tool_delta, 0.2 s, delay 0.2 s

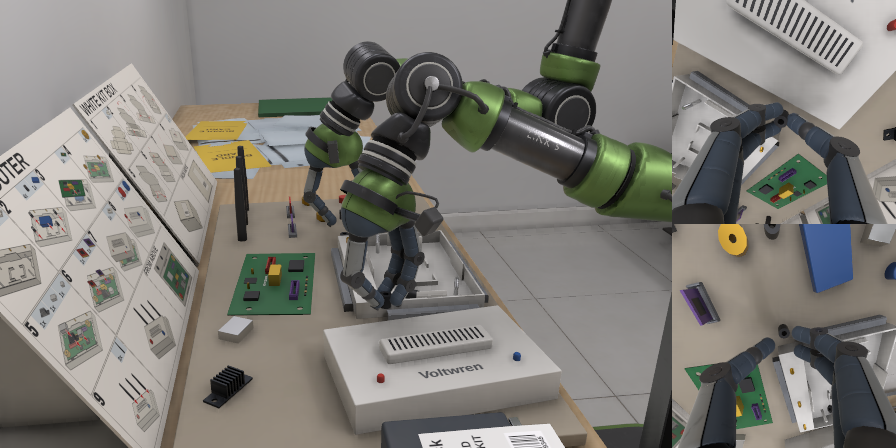R 5 371 949, 10 99 -1, 99 -10 0, 19, tips 0 -19 145, 12 17 146, -12 18 147. L 51 353 651, 7 100 4, -80 8 -60, 3, tips 0 11 145, 12 -10 147, -12 -10 147. Base. Camera 435, -1 38 93, 100 1 0

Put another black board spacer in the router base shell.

R503499503500501498501t500500500i500500500m500499500 L489398508502504545497t500493498i500506498m500506497 B500500500
